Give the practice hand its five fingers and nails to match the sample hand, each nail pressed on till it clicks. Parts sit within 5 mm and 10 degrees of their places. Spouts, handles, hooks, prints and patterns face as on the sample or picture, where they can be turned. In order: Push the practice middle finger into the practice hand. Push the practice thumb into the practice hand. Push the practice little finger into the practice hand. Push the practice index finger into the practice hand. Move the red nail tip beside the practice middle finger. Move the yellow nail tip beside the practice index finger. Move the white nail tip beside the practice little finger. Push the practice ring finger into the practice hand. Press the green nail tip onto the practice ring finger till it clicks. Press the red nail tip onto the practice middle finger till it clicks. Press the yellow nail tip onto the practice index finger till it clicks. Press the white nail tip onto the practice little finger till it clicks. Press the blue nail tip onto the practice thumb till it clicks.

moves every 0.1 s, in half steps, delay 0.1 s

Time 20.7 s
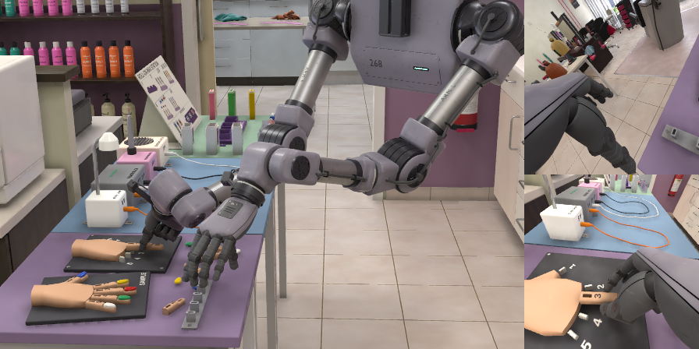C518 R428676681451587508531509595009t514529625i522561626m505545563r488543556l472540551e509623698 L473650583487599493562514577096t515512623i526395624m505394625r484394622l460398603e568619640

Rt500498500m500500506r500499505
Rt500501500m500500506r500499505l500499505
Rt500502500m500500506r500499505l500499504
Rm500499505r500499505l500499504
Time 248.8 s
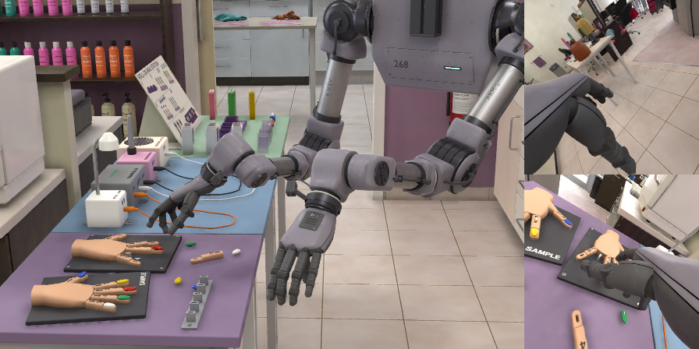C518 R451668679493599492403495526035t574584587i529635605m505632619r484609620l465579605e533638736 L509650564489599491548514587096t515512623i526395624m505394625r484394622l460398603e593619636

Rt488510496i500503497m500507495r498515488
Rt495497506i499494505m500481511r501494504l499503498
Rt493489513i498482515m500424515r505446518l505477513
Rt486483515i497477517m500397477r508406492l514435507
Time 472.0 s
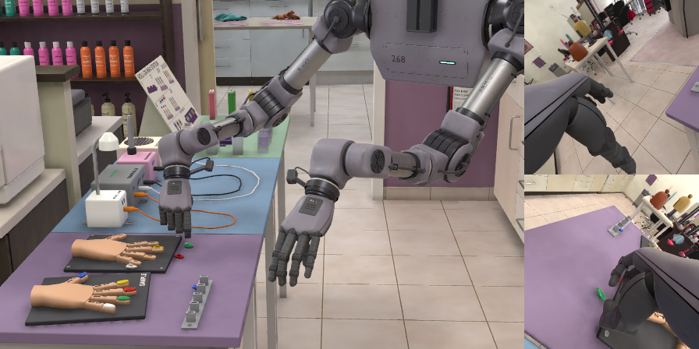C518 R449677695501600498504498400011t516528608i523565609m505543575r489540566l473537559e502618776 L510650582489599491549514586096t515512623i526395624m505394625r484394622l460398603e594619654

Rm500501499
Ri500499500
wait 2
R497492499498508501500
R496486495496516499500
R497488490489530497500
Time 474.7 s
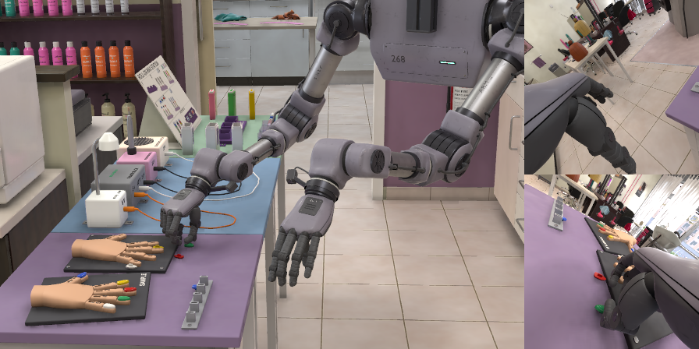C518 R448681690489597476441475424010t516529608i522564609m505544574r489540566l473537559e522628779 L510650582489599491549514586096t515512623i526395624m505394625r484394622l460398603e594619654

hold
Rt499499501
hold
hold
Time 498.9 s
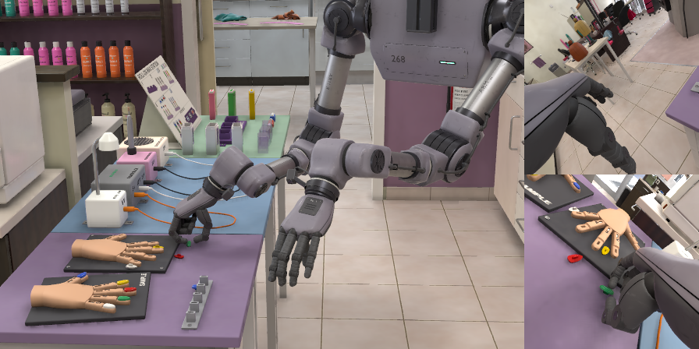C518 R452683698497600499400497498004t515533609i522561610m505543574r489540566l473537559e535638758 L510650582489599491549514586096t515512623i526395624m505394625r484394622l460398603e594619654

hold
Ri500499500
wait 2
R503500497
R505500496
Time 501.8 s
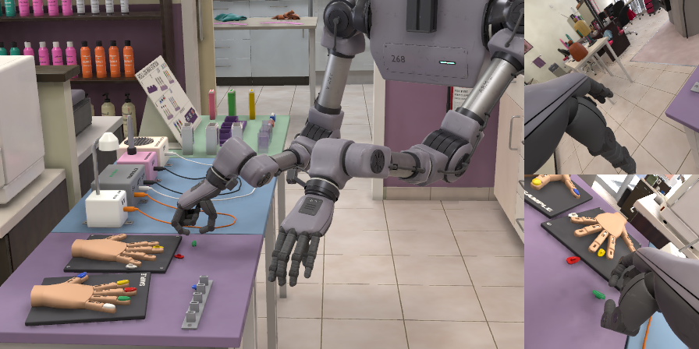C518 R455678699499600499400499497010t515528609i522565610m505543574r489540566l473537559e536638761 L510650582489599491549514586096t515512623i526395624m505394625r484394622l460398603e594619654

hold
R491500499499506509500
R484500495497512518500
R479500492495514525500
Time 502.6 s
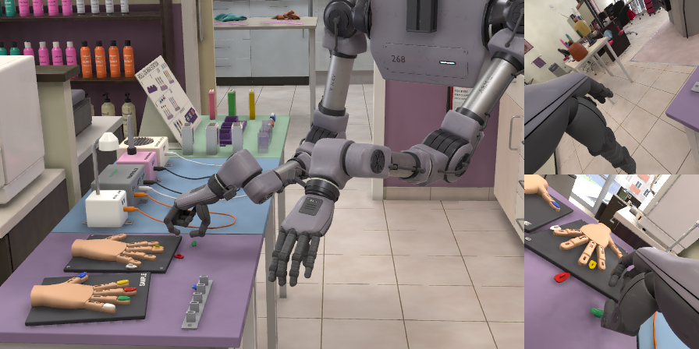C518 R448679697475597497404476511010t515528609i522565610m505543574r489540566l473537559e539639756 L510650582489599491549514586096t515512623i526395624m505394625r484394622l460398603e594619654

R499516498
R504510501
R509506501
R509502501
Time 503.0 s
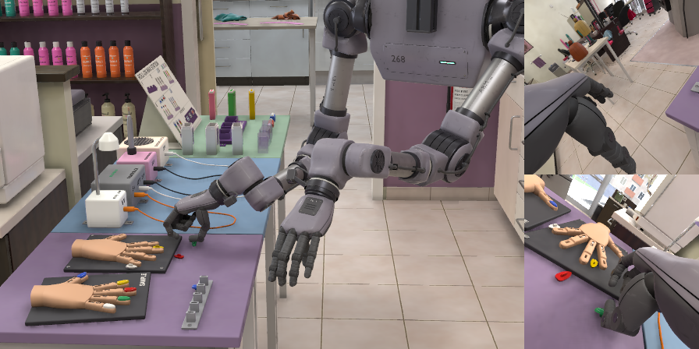C518 R448681697474597497404475512010t515529608i522565610m505543574r489540566l473537559e541639756 L510650582489599491549514586096t515512623i526395624m505394625r484394622l460398603e594619654

R507502502
hold
hold
hold
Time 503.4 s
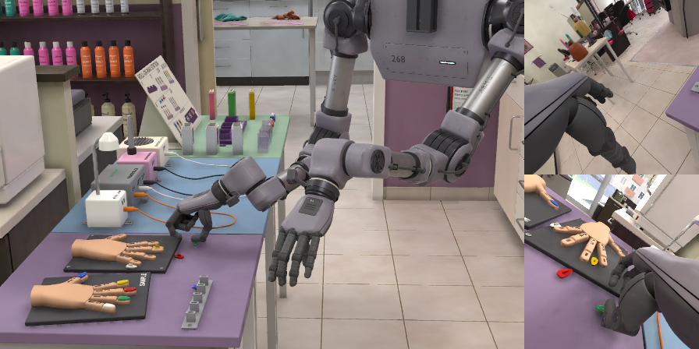C518 R449681697475597497404475512010t516529608i522565610m505543574r489540566l473537559e541639756 L510650582489599491549514586096t515512623i526395624m505394625r484394622l460398603e594619654

R500496500t500499501
R502494499
R504492501501500496500t500499500
R509490501501500489500
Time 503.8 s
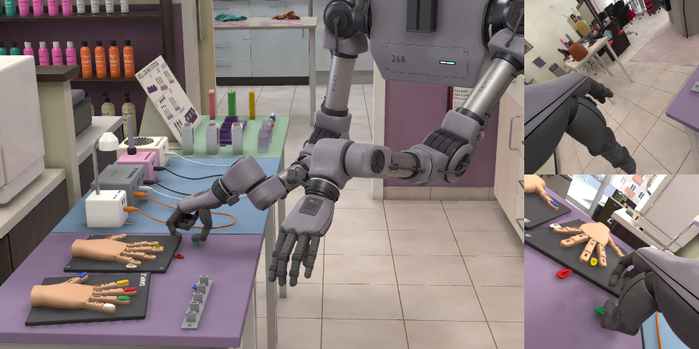C518 R450680698476597497404477512011t515528609i522565610m505543574r489540566l473537559e541639756 L510650582489599491549514586096t515512623i526395624m505394625r484394622l460398603e594619654

R514490504502500480500
R523492505504500473500
R525492507504500473500t500501500
R520494504503500478500
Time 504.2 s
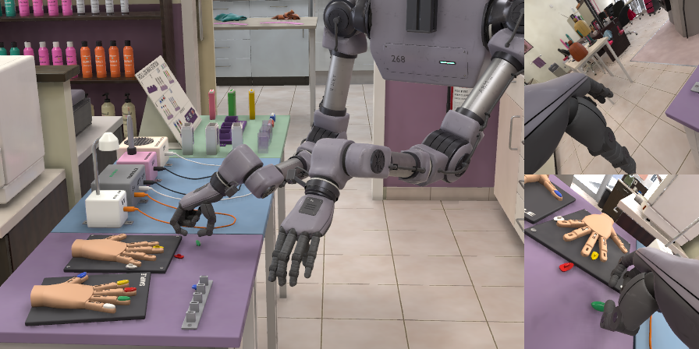C518 R455678699493600499401493512011t515528608i522565610m505543574r489540566l473537559e539639756 L510650582489599491549514586096t515512623i526395624m505394625r484394622l460398603e594619654

R511496503502500487500
hold
hold
hold
hold
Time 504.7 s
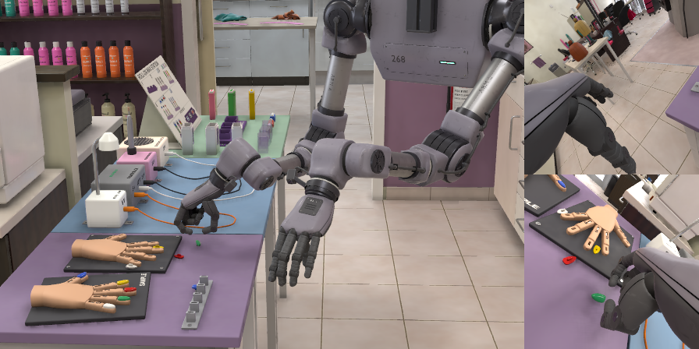C518 R457678699498600500401498511010t515529609i522565610m505543574r489540566l473537559e538639756 L510650582489599491549514586096t515512623i526395624m505394625r484394622l460398603e594619654

hold
R498502501
hold
R499500503
hold
R500500500
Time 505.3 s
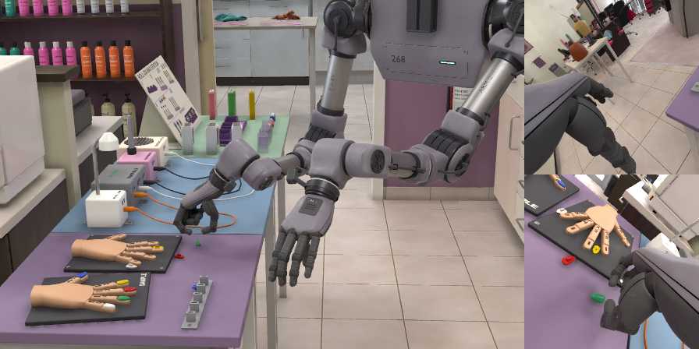C518 R456678699498600500401498511010t515529609i522565610m505543574r489540566l473537559e538639756 L510650582489599491549514586096t515512623i526395624m505394625r484394622l460398603e594619654

R499500498
R492500496499498509500
R486502494498496520500
R484504495496494527500
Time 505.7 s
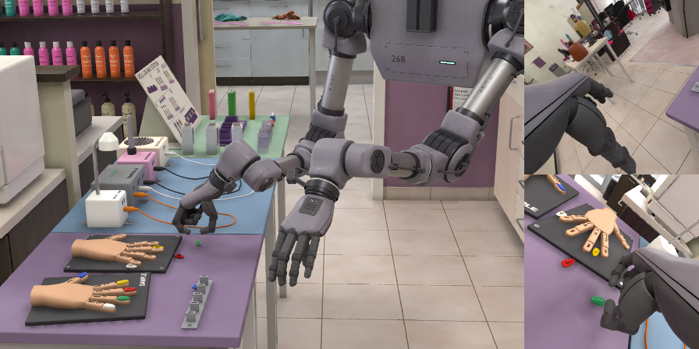C518 R454678699492600499401492510010t515529609i522565610m505543574r489540566l473537559e539639756 L510650582489599491549514586096t515512623i526395624m505394625r484394622l460398603e594619654

R481504493495492529500
R486508496495494523500
R492514496495498512500
R495516497497498505500
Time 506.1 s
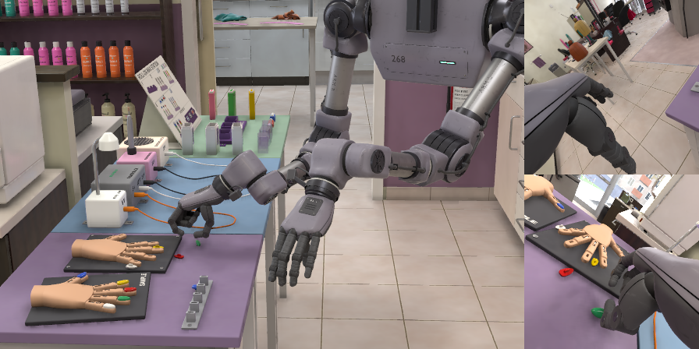C518 R451680697476597495403476507010t515529609i522565610m505543574r489540566l473537559e542639758 L510650582489599491549514586096t515512623i526395624m505394625r484394622l460398603e594619654

R496512499
R494506500
R494504500t500499500
R494504500
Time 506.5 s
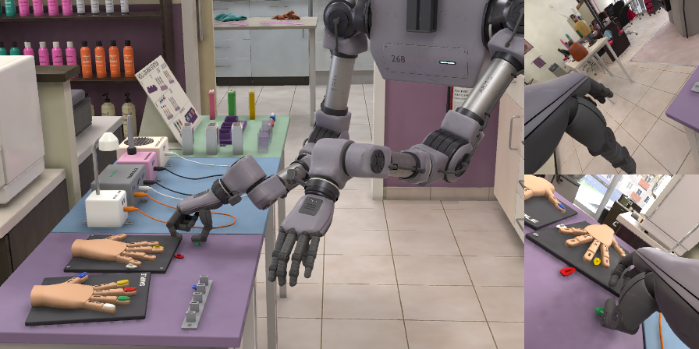C518 R449681697475597495403476506009t516530608i522565610m505543574r489540566l473537559e541639758 L510650582489599491549514586096t515512623i526395624m505394625r484394622l460398603e594619654

R494502500t500498501
hold
hold
Rt499498501
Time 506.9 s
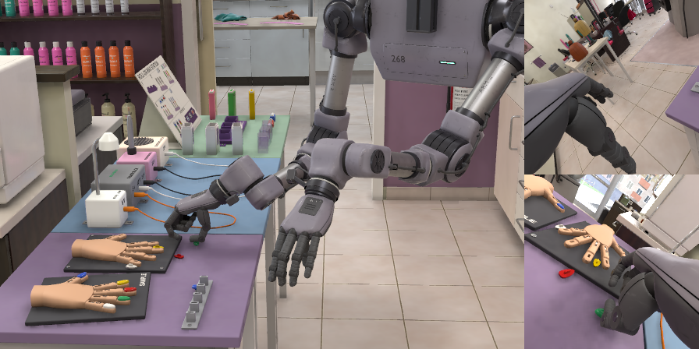C518 R448681697475597495403476506010t516529608i522565610m505543574r489540566l473537559e540639758 L510650582489599491549514586096t515512623i526395624m505394625r484394622l460398603e594619654

hold
hold
R501500502
R501496502
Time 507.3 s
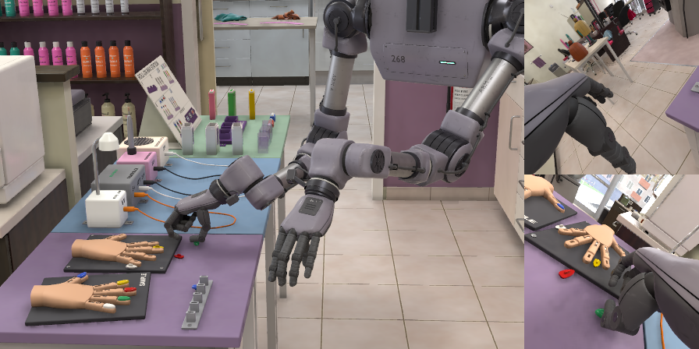C518 R448681697475597495403476506011t515528608i522565610m505543574r489540566l473537559e540639758 L510650582489599491549514586096t515512623i526395624m505394625r484394622l460398603e594619654

R503494503501502497500t500498501
R507492502504500492500t501500500
R514490504503500484500t500501500
R521488506504500473500
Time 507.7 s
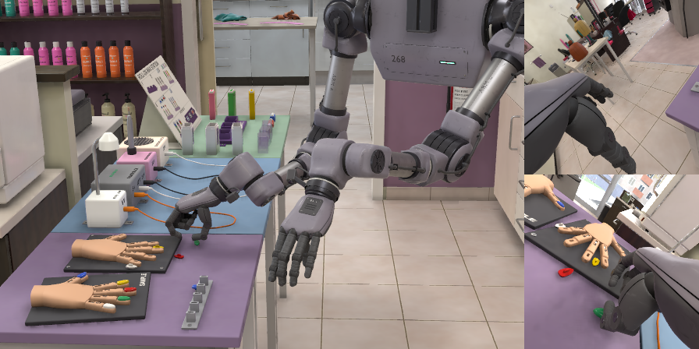C518 R450680698482598496402482506012t516527609i522565610m505543574r489540566l473537559e540639758 L510650582489599491549514586096t515512623i526395624m505394625r484394622l460398603e594619654

R523490507506500473500
R521492506505500475500
R514496504503500484500
R505498503502500493500
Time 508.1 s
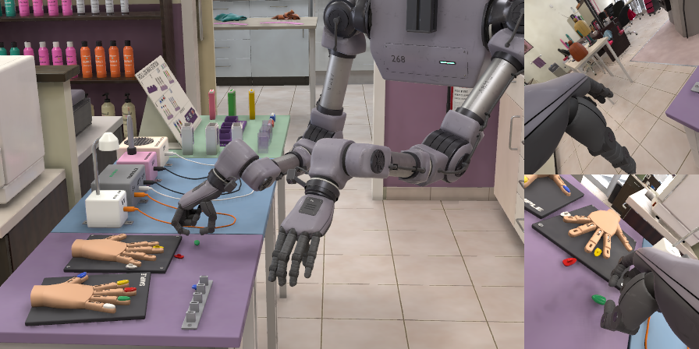C518 R455678699498600500400498506011t515528609i522565610m505543574r489540566l473537559e537638758 L510650582489599491549514586096t515512623i526395624m505394625r484394622l460398603e594619654

hold
hold
R499512498500498500500
R501522496
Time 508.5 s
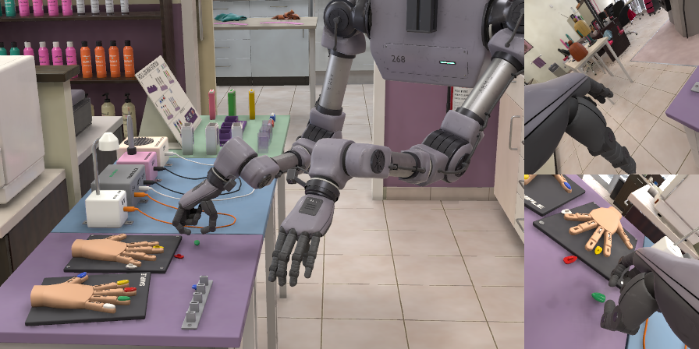C518 R455679699499600500400499505011t515528609i522565610m505543574r489540566l473537559e536638758 L510650582489599491549514586096t515512623i526395624m505394625r484394622l460398603e594619654

R501524496501498502500
R499520498
R500514500
hold
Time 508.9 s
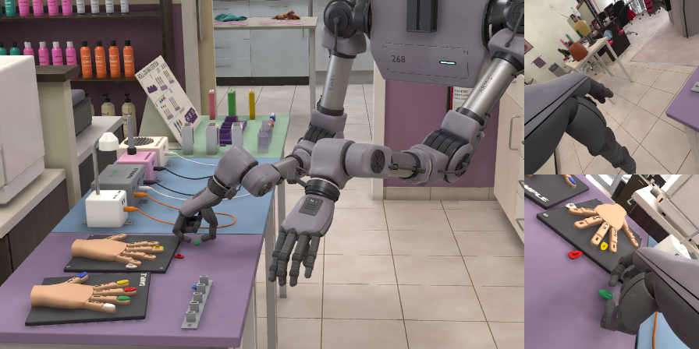C518 R455683699499600500400499504011t515528609i522565610m505543574r489540566l473537559e538639757 L510650582489599491549514586096t515512623i526395624m505394625r484394622l460398603e594619654

hold
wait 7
Rt501503500i500496500
Rt500505500i499495500
Ri499495500
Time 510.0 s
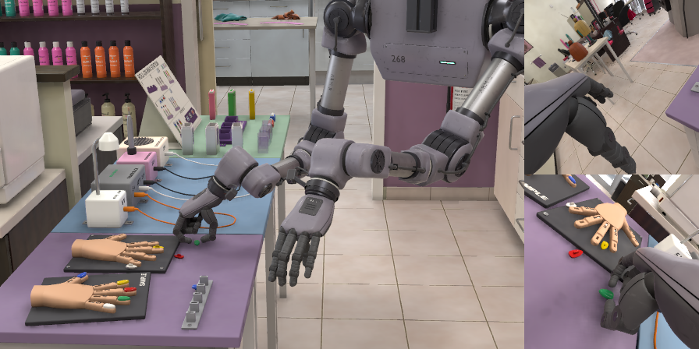C518 R455683699499600500400499504007t515530609i522562610m505543574r489540566l473537559e538639757 L510650582489599491549514586096t515512623i526395624m505394625r484394622l460398603e594619654

Ri500495500
Rt500502500i499495500
Rt501503500
Rt500504500
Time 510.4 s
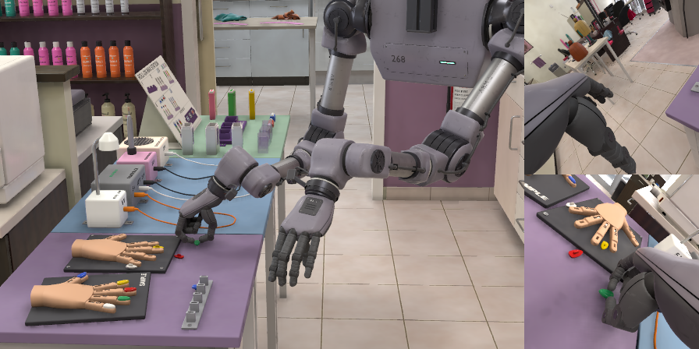C518 R455683699499600500400499504001t515533609i522556610m505543574r489540566l473537559e538639757 L510650582489599491549514586096t515512623i526395624m505394625r484394622l460398603e594619654

Rt501501498i500498498m500500499
Rt501503497i500495497m500500497r500500497l500500498
R500500500
Rt500505498m500500497r500500497l500500497
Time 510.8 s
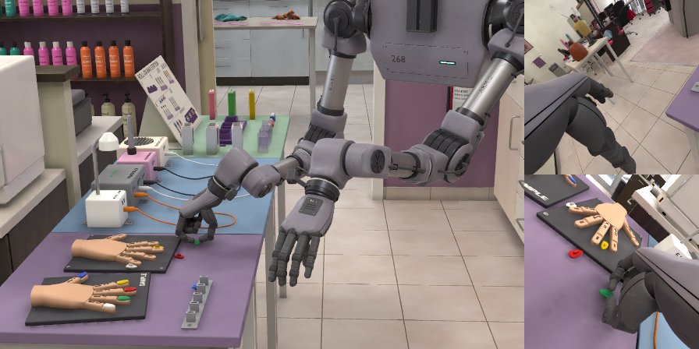C518 R455683699499600500400499504001t515533608i522556610m505543572r489540564l473537558e538639757 L510650582489599491549514586096t515512623i526395624m505394625r484394622l460398603e594619654

Rm500500497r500500497
Ri500495498m500500497l500500498
Rm500500497r500500497l500500498
hold
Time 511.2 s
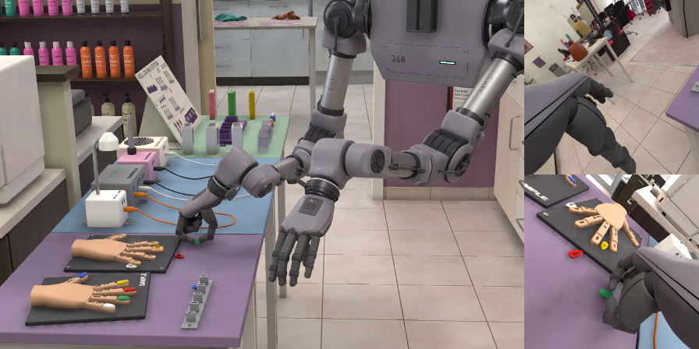C518 R455683699499600500400499504001t515533609i522556610m505544568r489540560l473537555e538639757 L510650582489599491549514586096t515512623i526395624m505394625r484394622l460398603e594619654

R500494500t501507497i499492496m500500497r500501498l500501498
R500482500t502510496i499490494m500500497r500501498l500501498
R500472500499496498500
R495466497499490498500t502511495m500501498r500501498l500501498
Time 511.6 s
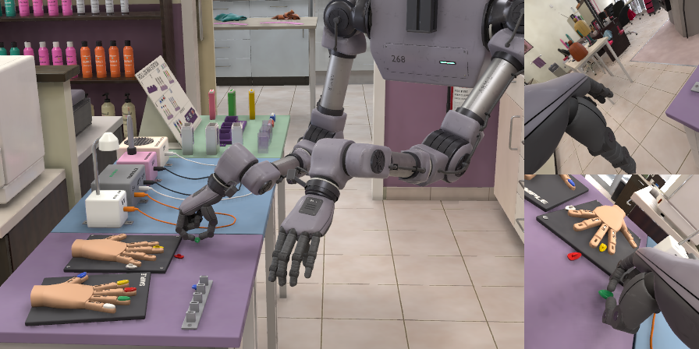C518 R455680699499600500400499503001t515533609i522555610m505544565r488541558l473538553e537638758 L510650582489599491549514586096t515512623i526395624m505394625r484394622l460398603e594619654

R491472497500480500500t501510495m500501498
R486480494498468501500t501510496r500501499
R483490493500460500500r500501499l500501499
R481494492500456500500t501509496i499491495
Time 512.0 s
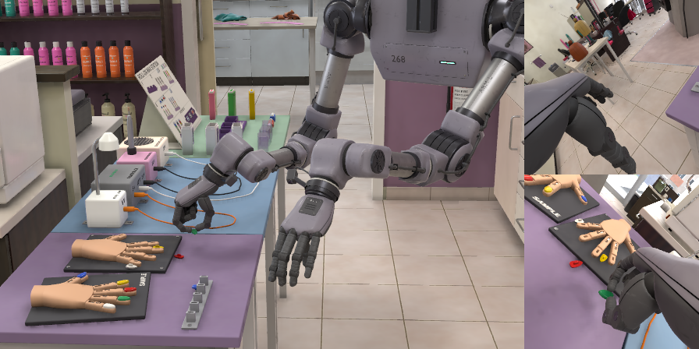C518 R453675697499600500402499481002t515533609i522555610m505545563r488542556l472539551e531636763 L510650582489599491549514586096t515512623i526395624m505394625r484394622l460398603e594619654

R481496492498458501500t502509496
R483496493498458501500
R483496493500458500500i499492495
R482496491500458500500t501508496
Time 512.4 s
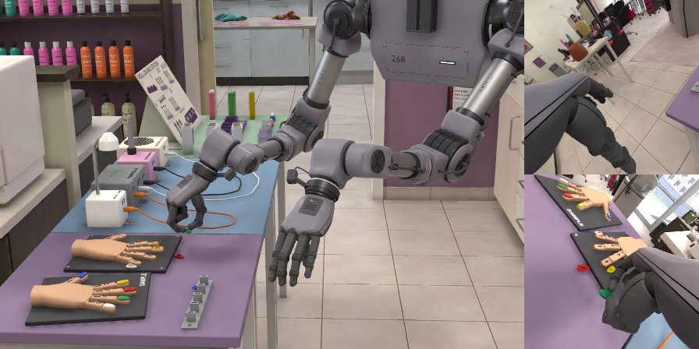C518 R449675696499600499413499450002t515533609i522555610m505545563r488543556l472540551e523632770 L510650582489599491549514586096t515512623i526395624m505394625r484394622l460398603e594619654

R480496490497456499500
R481496492497456499500
R481496493500458500500t501507497i499493496
R482496491500458500500
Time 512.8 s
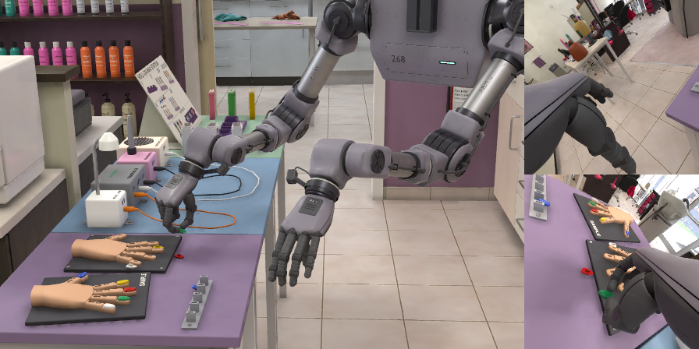C518 R445674694500600499434499425002t515533609i522555610m505545563r488543556l472540551e514626774 L510650582489599491549514586096t515512623i526395624m505394625r484394622l460398603e594619654

R484496490498460501500
R487496494498470501500
R493498498500480500500
hold
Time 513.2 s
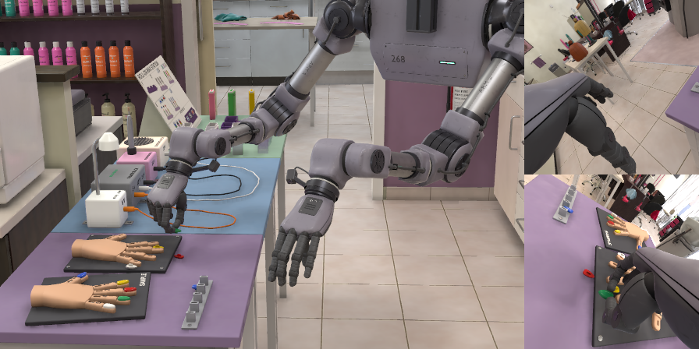C518 R442673692499600498453498412002t515533609i522555610m505545563r488543556l472540551e508622774 L510650582489599491549514586096t515512623i526395624m505394625r484394622l460398603e594619654

hold
hold
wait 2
Lt517491502i501493497m500497500
Lt548461497i502480490m500484497r499492498l500498499
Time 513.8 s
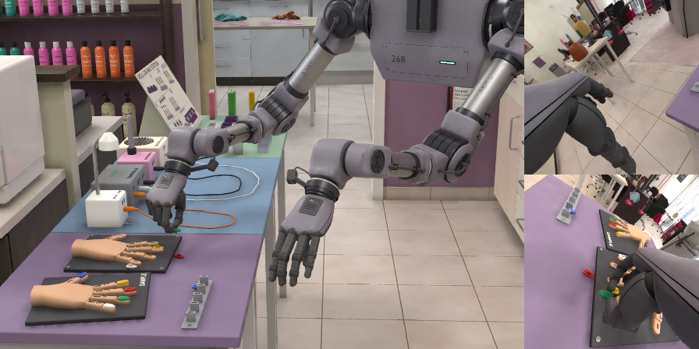C518 R442673692500600498454498411002t515533609i522555610m505545563r488543556l472540551e507622775 L510650582489599491549514586096t516512623i526394624m505394625r484394622l460398603e594619654

Lt559431479i503471482m500471491r498479491l499493496
Lt537413459i504470476m500463482r497474486l497486489
Lt497422456m500471481r497474481l497485487
Lt480452472m500486489l497486486
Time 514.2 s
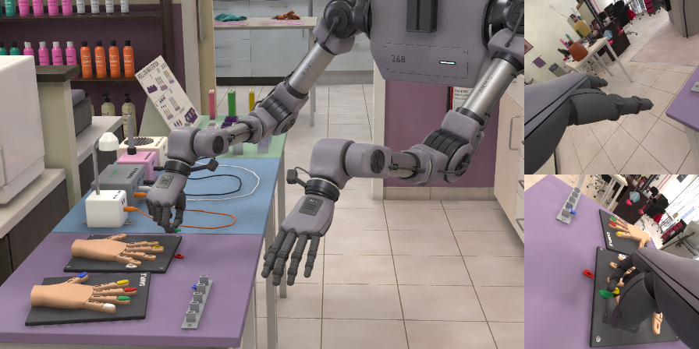C518 R442673692500600498454498411002t515533609i522555610m505545563r488543556l472540551e507622775 L510650582489599491549514586057t581432595i530363604m505357612r481370611l458389597e594619654

Lt485481490i500498498m500494494r499494495l499494494
Lt490495500i499504504m500506505r500501502l499497496
Lt492505509i499512512m500548522r503527517l501505504
Lt487513514i497524519m500597504r507580511l509542515
